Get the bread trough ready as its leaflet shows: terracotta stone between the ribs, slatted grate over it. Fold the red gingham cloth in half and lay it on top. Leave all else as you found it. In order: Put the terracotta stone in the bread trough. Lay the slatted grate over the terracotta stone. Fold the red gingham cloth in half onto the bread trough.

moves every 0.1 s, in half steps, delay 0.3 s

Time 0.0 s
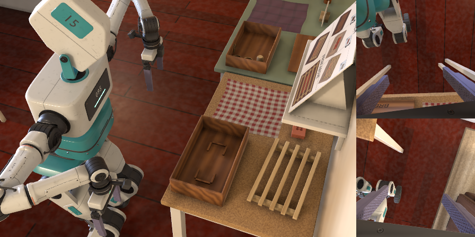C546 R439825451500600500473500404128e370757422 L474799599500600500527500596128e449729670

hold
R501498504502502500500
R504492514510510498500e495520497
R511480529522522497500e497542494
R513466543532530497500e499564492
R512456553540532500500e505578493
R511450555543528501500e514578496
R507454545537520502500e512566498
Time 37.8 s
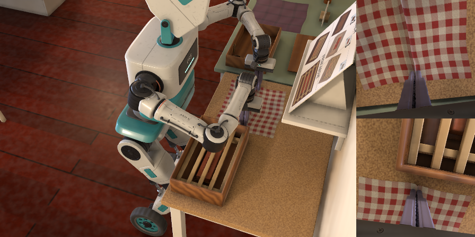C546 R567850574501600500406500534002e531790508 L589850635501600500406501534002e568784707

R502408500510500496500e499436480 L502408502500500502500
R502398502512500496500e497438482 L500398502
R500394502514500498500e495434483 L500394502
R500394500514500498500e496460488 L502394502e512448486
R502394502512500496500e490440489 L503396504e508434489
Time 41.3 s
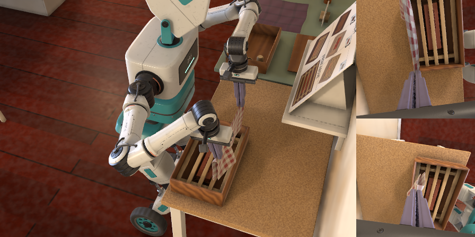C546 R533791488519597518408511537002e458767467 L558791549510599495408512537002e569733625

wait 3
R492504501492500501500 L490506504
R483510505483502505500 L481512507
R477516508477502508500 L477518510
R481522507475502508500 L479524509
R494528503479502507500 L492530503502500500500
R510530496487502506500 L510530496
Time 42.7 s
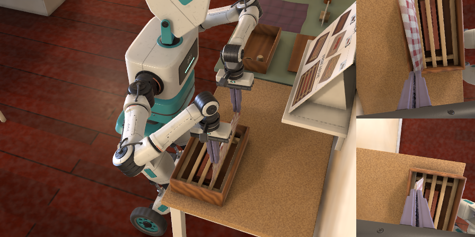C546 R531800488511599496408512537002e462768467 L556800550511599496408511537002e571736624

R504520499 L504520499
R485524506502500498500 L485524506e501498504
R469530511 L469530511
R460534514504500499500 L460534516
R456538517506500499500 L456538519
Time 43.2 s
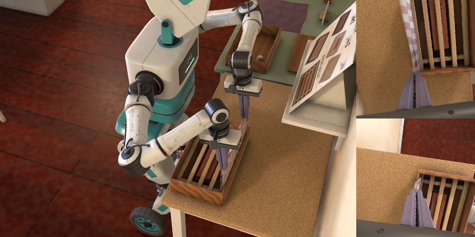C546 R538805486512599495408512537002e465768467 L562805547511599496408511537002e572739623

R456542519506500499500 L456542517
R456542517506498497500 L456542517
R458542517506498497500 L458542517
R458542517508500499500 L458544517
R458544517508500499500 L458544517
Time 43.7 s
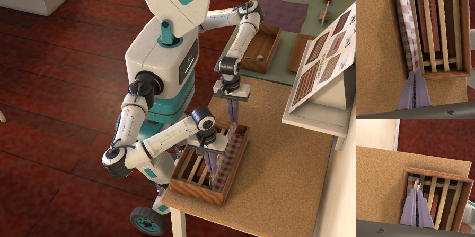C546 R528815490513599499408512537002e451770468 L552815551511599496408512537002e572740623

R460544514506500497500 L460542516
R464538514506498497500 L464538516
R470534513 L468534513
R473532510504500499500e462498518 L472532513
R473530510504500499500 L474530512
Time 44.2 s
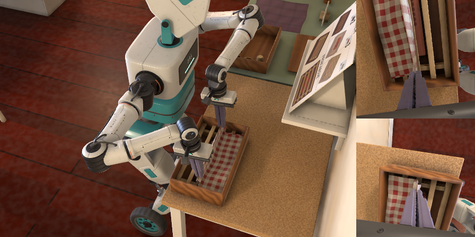C546 R516827495515599505408513537002e433769474 L541827556511599496408512537002e572743620

R475526510504500497500 L477528510
R477524508502500500514 L479524507500500500514
R485516504502500500500 L483516507
R490506504 L491508506
R494502503 L496502503
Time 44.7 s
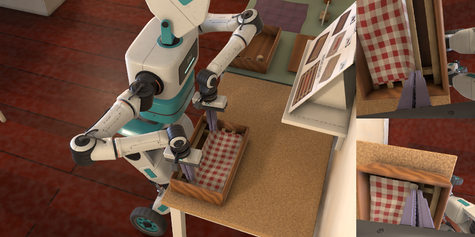C546 R508835498517598509408513537002e423767480 L533835559511599496408512537002e571746617

hold
hold
hold
hold
hold
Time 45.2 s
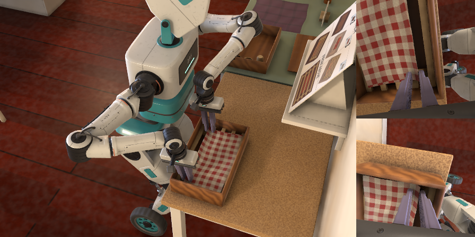C546 R506838499517598509408512537016e420766481 L530838560511599496408512537016e571746616

R486496504503500508500 L487496506501500506500
R475490510504500514500 L475490510504500512500
R477480510504500512500 L477480510504500512500
R487468506503500506503 L487468506503500508503
R492450501501500504500 L495450505
R498436498498500502536 L500434502500500500536
R504422487494500503500 L511422506
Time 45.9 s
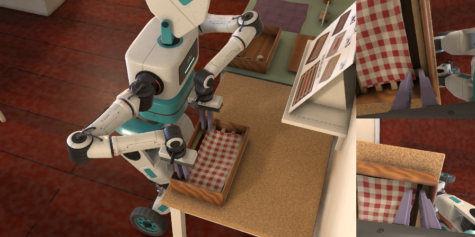C546 R502835500510599512407505537016e421766481 L527835561505600498407505537016e572747617

R508412474491500506540 L520412511500500500540
R511408468487500506540 L528408512500500500540
R511412468485500506536 L528412512502500500540
R508436476489500506500 L520438509502500500522
R504462485 L513464506
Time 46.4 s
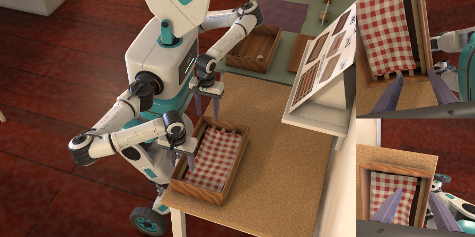C546 R502816498508599508407504537074e425767478 L528816563504600498407504537067e572739623

R502476489496500503500 L509476503
R503482493496500501500 L507482503
L502490502
R502498498
hold
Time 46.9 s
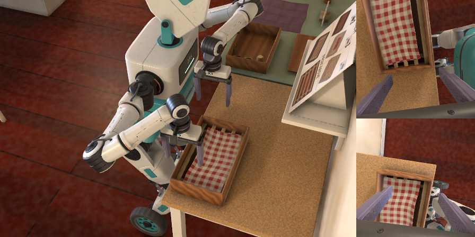C546 R504801492504600500407504537110e438768472 L533801565504600498407504537109e572734629

hold
hold
hold
hold
hold
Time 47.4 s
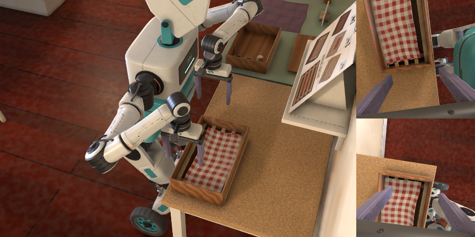C546 R504800491504600499407504537110e439768472 L533799565504600498407504537109e572734630

hold
hold
hold
hold
hold
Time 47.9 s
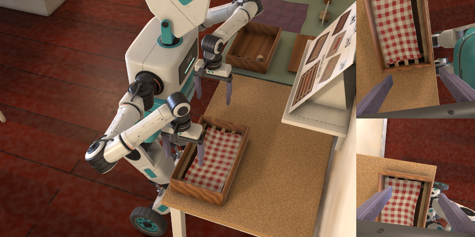C546 R504800491504600499407504537110e439768472 L533800565504600498407504537109e572734630

done
